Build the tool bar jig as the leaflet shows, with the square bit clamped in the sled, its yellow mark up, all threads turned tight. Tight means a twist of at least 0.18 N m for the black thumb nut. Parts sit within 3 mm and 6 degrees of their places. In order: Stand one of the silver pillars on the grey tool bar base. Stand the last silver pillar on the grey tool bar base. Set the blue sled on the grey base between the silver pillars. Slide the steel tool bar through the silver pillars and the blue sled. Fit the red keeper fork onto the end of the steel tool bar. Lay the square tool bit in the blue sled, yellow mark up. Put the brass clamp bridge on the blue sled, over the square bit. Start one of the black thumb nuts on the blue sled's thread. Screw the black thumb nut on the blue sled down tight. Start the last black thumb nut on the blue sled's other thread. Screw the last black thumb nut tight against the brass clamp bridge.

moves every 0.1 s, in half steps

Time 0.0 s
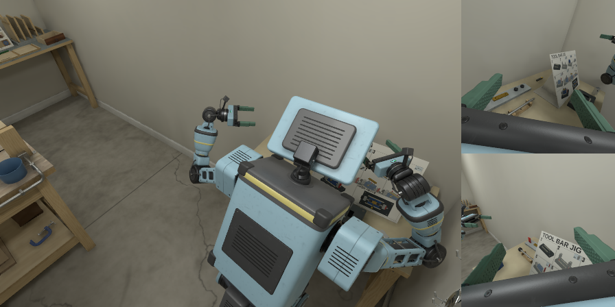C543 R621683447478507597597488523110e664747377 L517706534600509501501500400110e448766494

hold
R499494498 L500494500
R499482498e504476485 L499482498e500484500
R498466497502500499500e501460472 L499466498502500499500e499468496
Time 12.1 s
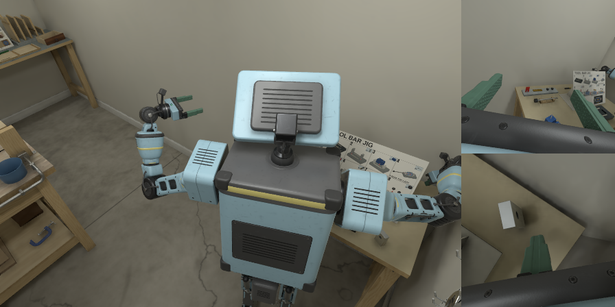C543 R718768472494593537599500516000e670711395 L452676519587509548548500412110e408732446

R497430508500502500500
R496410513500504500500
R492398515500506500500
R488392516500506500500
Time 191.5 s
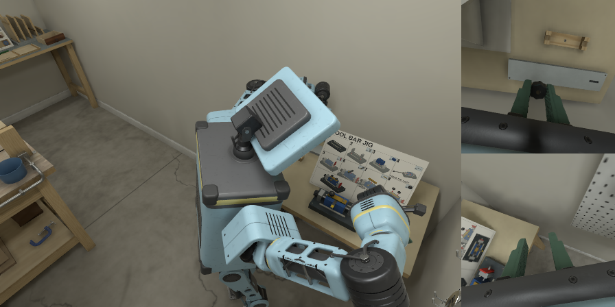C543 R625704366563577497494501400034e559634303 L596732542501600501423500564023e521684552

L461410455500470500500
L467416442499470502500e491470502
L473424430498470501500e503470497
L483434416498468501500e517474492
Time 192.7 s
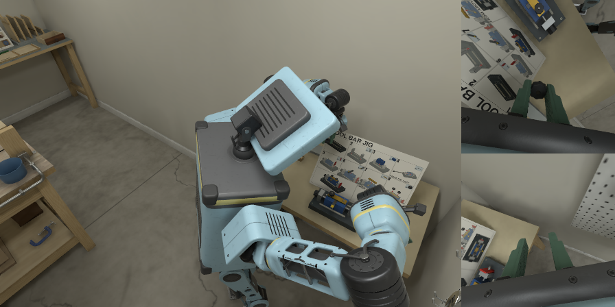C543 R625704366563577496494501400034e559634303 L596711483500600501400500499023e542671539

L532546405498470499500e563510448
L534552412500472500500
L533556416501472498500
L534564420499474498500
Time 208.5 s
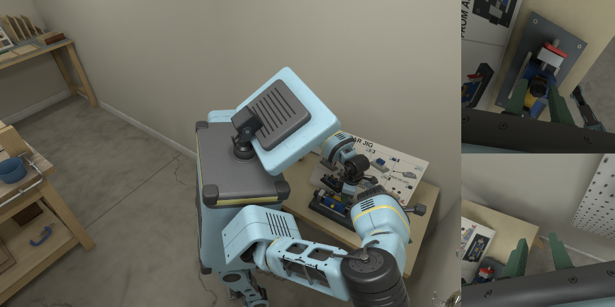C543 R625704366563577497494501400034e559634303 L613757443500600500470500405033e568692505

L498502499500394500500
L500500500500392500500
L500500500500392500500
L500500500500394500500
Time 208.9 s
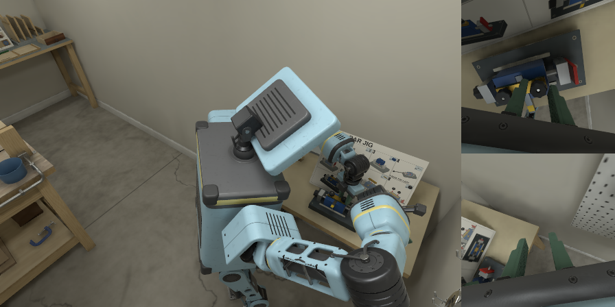C543 R625704366563577496494501400034e559634303 L613757443500600500549500413033e568694505

L500500500500394500500e500500500
L500500500500392500500
L500500500500392500500
L500500500500394500500
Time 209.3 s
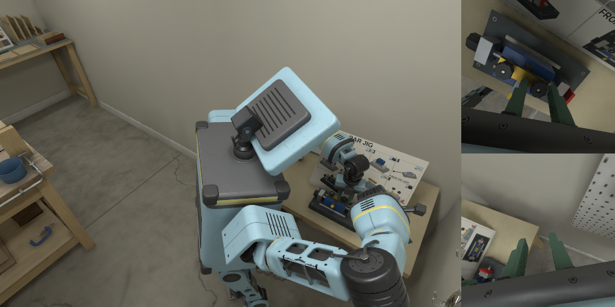C543 R625704366563577497494501400034e559634303 L613758443500600500597500476033e568694505

L500500500500400500480
L500500500500434500500
L500500500500480500500
L500500500500538500500
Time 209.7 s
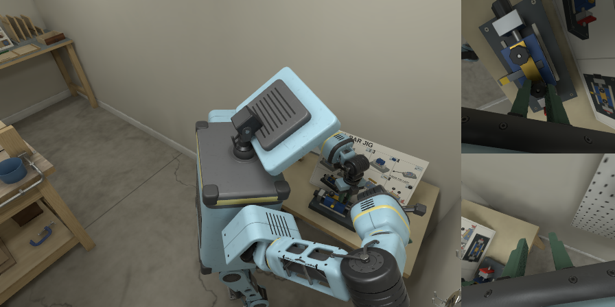C543 R625704366563577496494501400034e559634303 L613757443500600500597500524023e568695505

L500500500500586500500
L500500500500606500500
L500500500500608500500
L500500500500608500500
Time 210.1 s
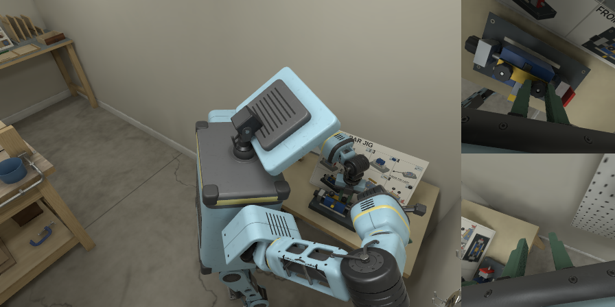C543 R625704366563577496494501400034e559634303 L613757443500600500588500453023e568695505

L500500500500608500500
L500500500500608500500e502488499
L500500500500608500500
L500500500500608500500
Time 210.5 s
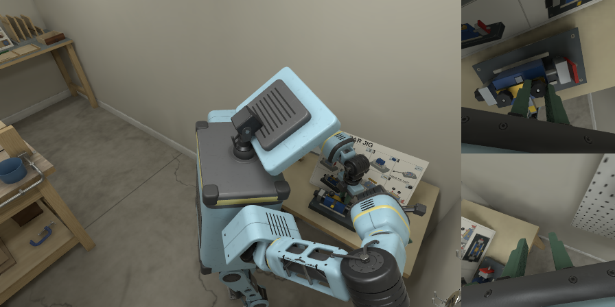C543 R625704366563577496494501400034e559634303 L613757443500600500526500403023e568693505

L500500500500608500500
L500500500500608500500
L500500500500606500500
L500500500500606500500
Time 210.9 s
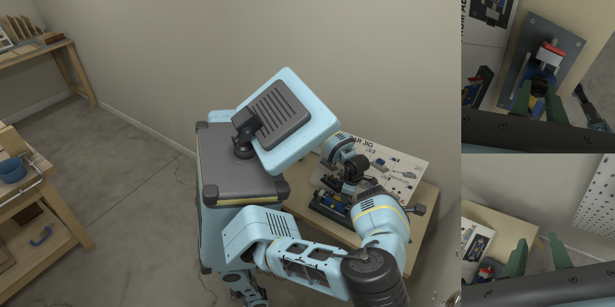C543 R625704366563577496494501400034e559634303 L613757443500600500447500415023e568692505

L500500500500608500500
L500500500500608500500
L500500500500608500500
L500500500500608500500
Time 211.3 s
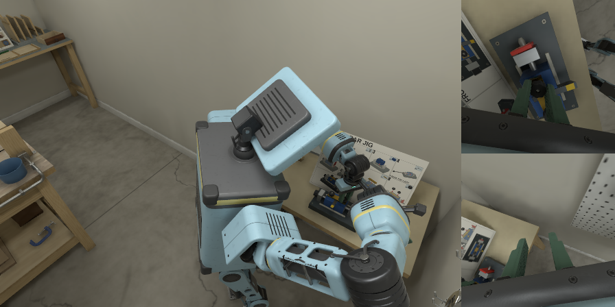C543 R625704366563577496494501400034e559634303 L613758443500600500402500481023e568692505

L500500500500608500500
L500500500500608500500
L500500500500608500500
L500500500500608500500
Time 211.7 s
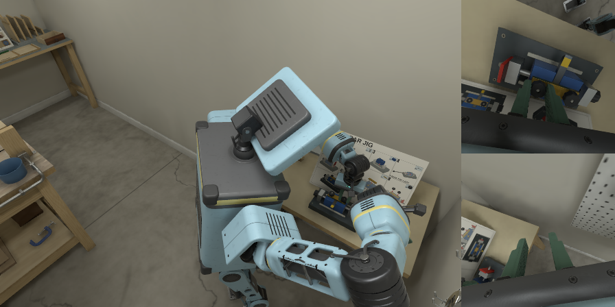C543 R625704366563577496494501400034e559634303 L613758443500600500419500559023e568691505

L500500500500608500500
L500500500500608500500e500490500
L500500500500608500500
L500500500500608500500
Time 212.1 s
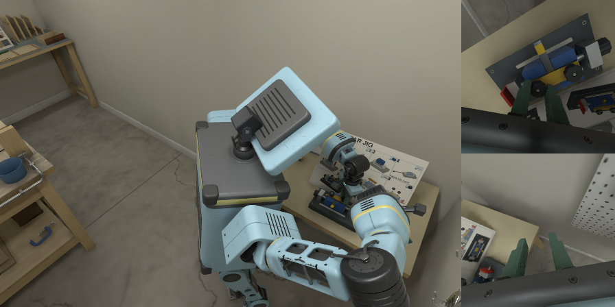C543 R625704366563577497494501400034e559634303 L613758443500600500488500599023e568690505

L500500500500608500500
L500500500500608500500
L500500500500600500500
L500500500499562502500
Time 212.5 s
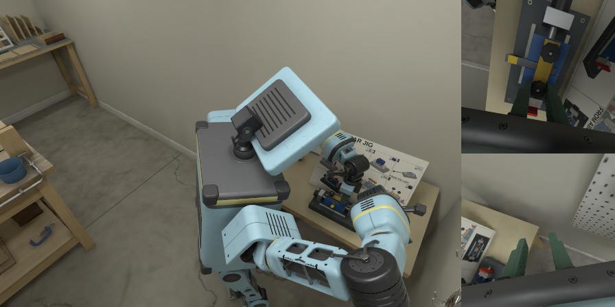C543 R625704366563577496494501400034e559634303 L613758443500600500563500578023e568690505

L500500500499522502500
hold
L500500500500500500500
hold
L500500500500492500510
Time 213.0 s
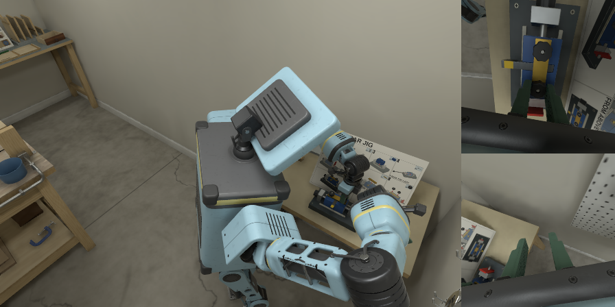C543 R625704366563577496494501400034e559634303 L613758443500600500570500571023e568690505

L500500500500454500500
L500500500500414500500
L500500500500396500500
L500500500500394500500
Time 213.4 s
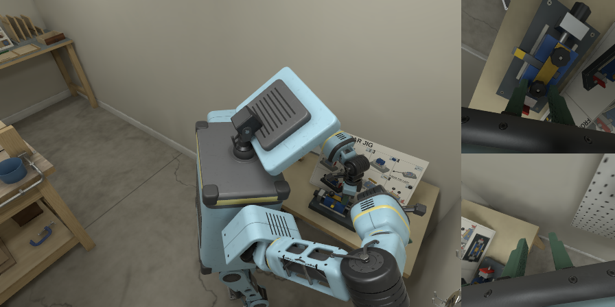C543 R625704366563577496494501400034e559634303 L613758443500600500523500597033e568690505

L500500500500394500500e500498500
L500502500500392500500
L500500500500392500500
L498500499498392499500
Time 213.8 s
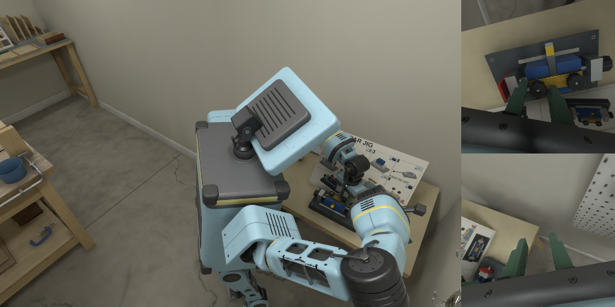C543 R625704366563577496494501400034e559634303 L613758443500600500445500583033e568690505

L500500500500394500500
L500500500500394500500
L501500498500392500500
L500500500500392500500e500496500
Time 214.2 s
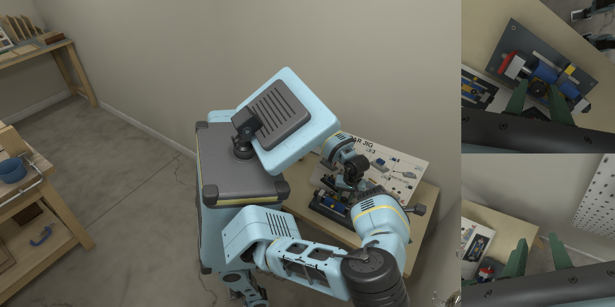C543 R625704366563577496494501400034e559634303 L613758443500600500401500517033e568692505

L500500500500394500500
L500498500500394500500
L500500500500392500500
L500500500500392500500
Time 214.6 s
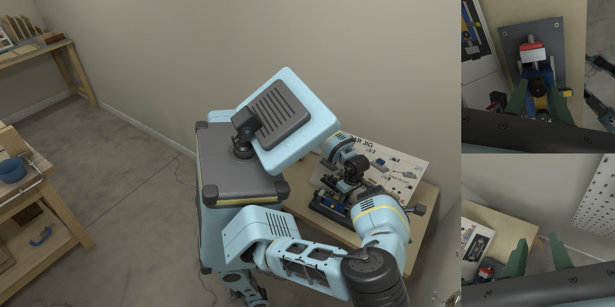C543 R625704366563577496494501400034e559634303 L613758443500600500420500440033e568692505

L500500500500394500500
L500500500500394500500
L500500500500392500500
L500500500502392501500
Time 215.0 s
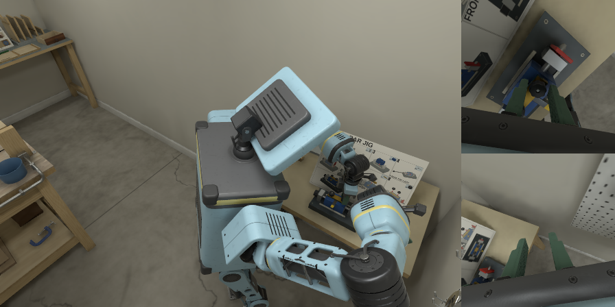C543 R625704366563577496494501400034e559634303 L613758443500600499490499401033e568693505

L500500500502394501500
L500500500500394500500e500498500
L500500500500392500500
L500500500500392500500
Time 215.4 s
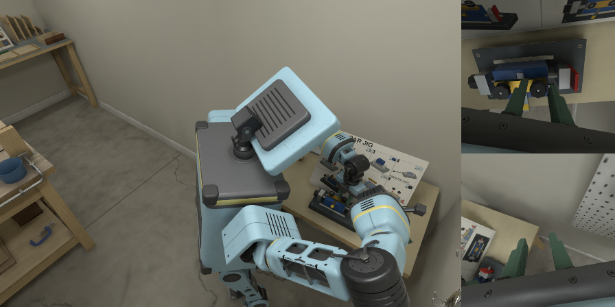C543 R625704366563577497494501400034e559634303 L613758443500600500565500424033e568693505

L500500500500394500500
L500500500500394500500
L500500500500392500500
L500500500500400500480
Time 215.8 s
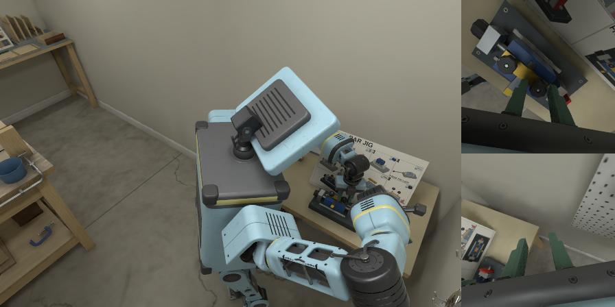C543 R625704366563577496494501400034e559634303 L613758443500600500600500496033e568695505

L500500500500436500500
L500500500500480500500
L500500500500538500500
L500502500500584500500
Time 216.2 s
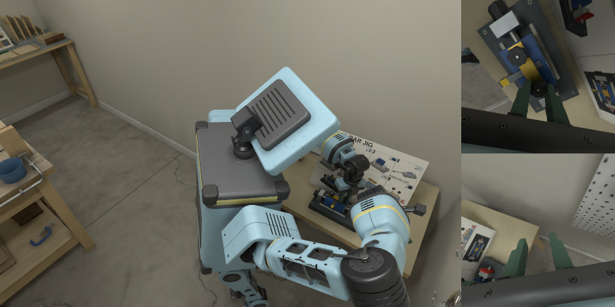C543 R625704366563577496494501400034e559634303 L613758443500600500599500512023e568695505

L500502500500604500500
L500502500500608500500
L500502500500608500500
L500502500500608500500e502488499
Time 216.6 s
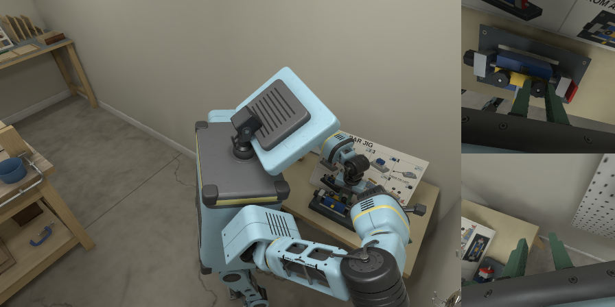C543 R625704366563577496494501400034e559634303 L613758443500600500577500436023e568694505

L500502500500608500500
L500502500500608500500
L500502500500608500500
L500502500500608500500
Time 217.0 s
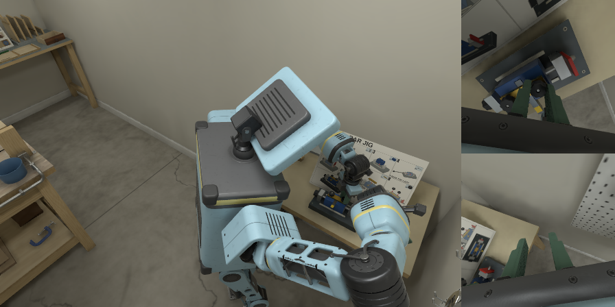C543 R625704366563577496494501400034e559634303 L613758443500600500506500400023e568693505

L500502500500608500500
L500502500500608500500
L500502500500608500500
L500502500500608500500
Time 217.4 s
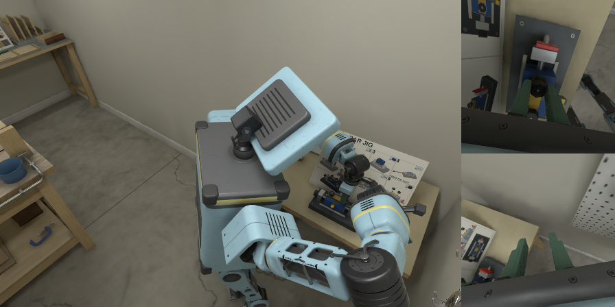C543 R625704366563577496494501400034e559634303 L613758443500600500431500428023e568692505

L500502500500606500500
L500502500500606500500
L500502500500608500500
L500502500500608500500
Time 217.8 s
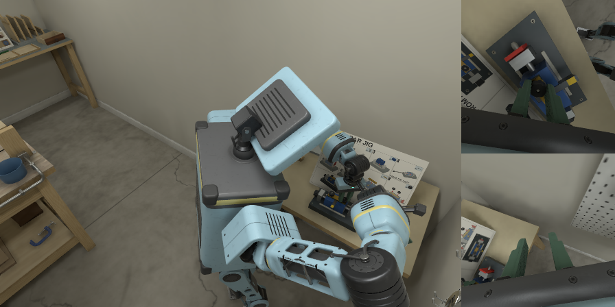C543 R625704366563577496494501400034e559634303 L613758443500600500400500501023e568691505

L500502500500608500500
L500502500500608500500
L500502500500608500500
L500502500500608500500
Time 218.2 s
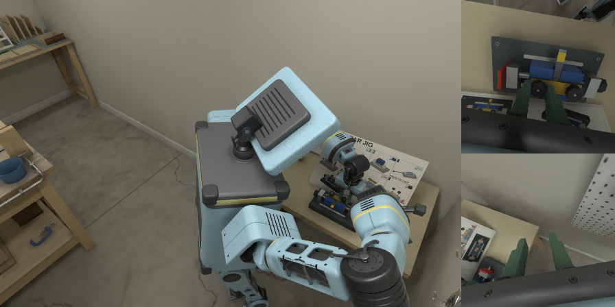C543 R625704366563577496494501400034e559634303 L613758443500600500433500574023e568691505

L500502500500608500500
L500502500500608500500
L500502500500608500500
L500502500500608500500e502492501
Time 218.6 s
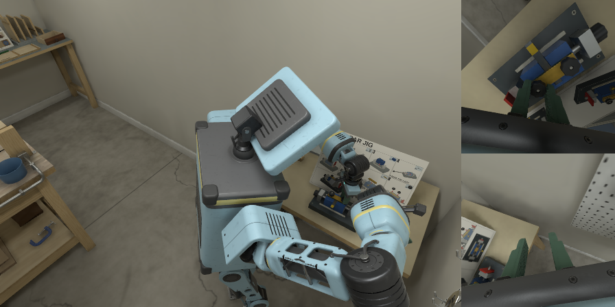C543 R625704366563577496494501400034e559634303 L613758443500600500508500600023e568691505

L500502500500608500500
L500502500500600500500
L500502500500562500500
hold
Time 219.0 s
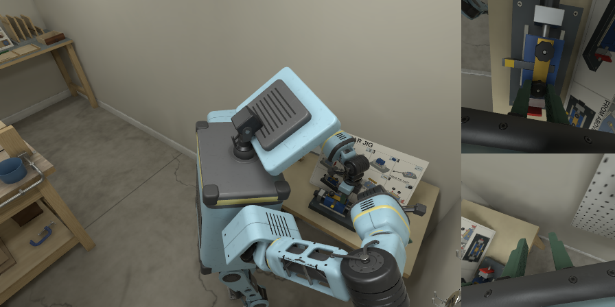C543 R625704366563577496494501400034e559634303 L613758443500600500569500573023e569689505

hold
L500502500500500500500
hold
L500502500500492500510
L500502500500454500500
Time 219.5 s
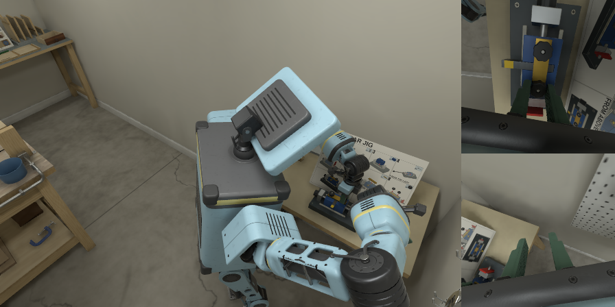C543 R625704366563577497494501400034e559634303 L613758443500600500569500573031e569689505

L500500500500412500500
L500498500500396500500
L500500500500394500500
L500500500500392500500
